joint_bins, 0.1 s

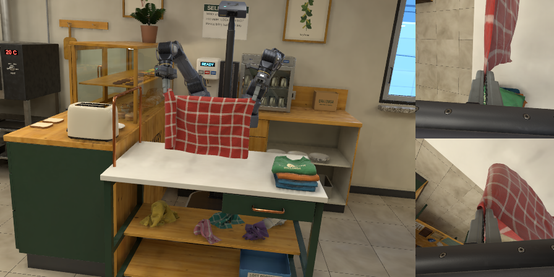R joints 6 43 15 46 -24 71 132, 686 -260 1176, 37 13 -92, -74 65 -20, 3. L joints 1 46 14 44 -18 71 -87, 693 187 1174, 35 -25 -90, -93 2 -36, 3. Torso joints 591. Base. Camera 2503 169 1452, -96 -11 -27, -13 99 6

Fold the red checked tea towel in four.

128 131 128 126 128 122 126 6 127 132 127 122 127 125 126 11 128 128 128 128
